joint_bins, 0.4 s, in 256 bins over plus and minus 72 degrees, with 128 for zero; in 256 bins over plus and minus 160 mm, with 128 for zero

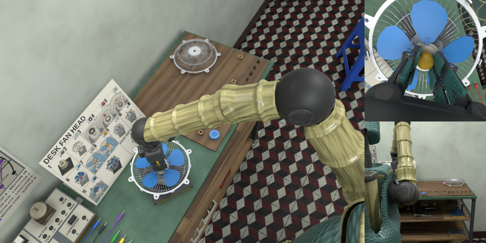R joints 148 -10 26 96 -7 -51 154, 707 86 171, 0 -1 -100, -84 54 0, 27. Torso joints 560. Base. Camera 247 274 1201, 43 -30 -85, -71 -70 -11

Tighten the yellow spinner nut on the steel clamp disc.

128 128 128 128 128 128 128 84 128 128 128 128
